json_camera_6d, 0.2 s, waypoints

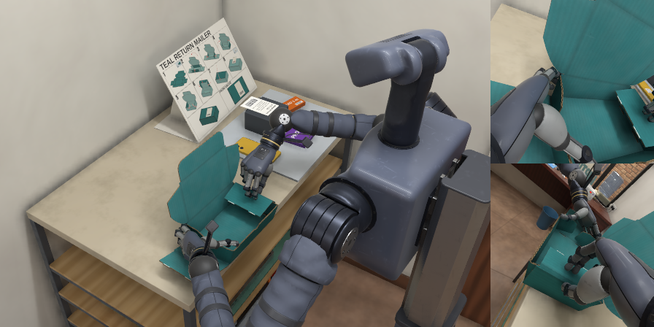R 33 84 1600, -14 87 47, -56 32 -77, 20, tips 14 29 124, 24 63 125, 7 65 125, -10 41 60, -21 40 55. L -91 196 1508, 47 -7 88, 86 27 -44, 96, tips 23 35 108, 21 -129 108, 4 -128 109, -12 -124 110, -29 -120 89. Base. Camera 1980, 0 -77 -64
{"right": {"position": [0.033, 0.084, 1.600], "rotation": [0.817, 0.369, -0.443, -0.559, 0.320, -0.765], "gripper": 0.020, "thumb": [0.014, 0.029, 0.124], "index": [0.024, 0.063, 0.125], "middle": [0.007, 0.065, 0.125], "ring": [-0.010, 0.041, 0.060], "little": [-0.021, 0.040, 0.055]}, "left": {"position": [-0.091, 0.196, 1.508], "rotation": [0.211, -0.959, -0.190, 0.857, 0.275, -0.437], "gripper": 0.096, "thumb": [0.023, 0.035, 0.108], "index": [0.021, -0.129, 0.108], "middle": [0.004, -0.128, 0.109], "ring": [-0.012, -0.124, 0.110], "little": [-0.029, -0.120, 0.089]}, "base": [0.000, 0.000, 0.000]}

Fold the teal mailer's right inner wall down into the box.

{"right": {"position": [0.032, 0.087, 1.603], "rotation": [0.817, 0.368, -0.443, -0.562, 0.339, -0.755], "gripper": 0.020, "thumb": [0.015, 0.030, 0.124], "index": [0.024, 0.064, 0.125], "middle": [0.007, 0.066, 0.125], "ring": [-0.010, 0.041, 0.062], "little": [-0.021, 0.039, 0.056]}, "left": {"position": [-0.089, 0.203, 1.513], "rotation": [0.220, -0.955, -0.197, 0.859, 0.285, -0.425], "gripper": 0.096, "thumb": [0.015, 0.032, 0.110], "index": [0.021, -0.125, 0.109], "middle": [0.004, -0.128, 0.109], "ring": [-0.012, -0.125, 0.111], "little": [-0.029, -0.120, 0.089]}, "base": [0.000, 0.000, 0.000]}
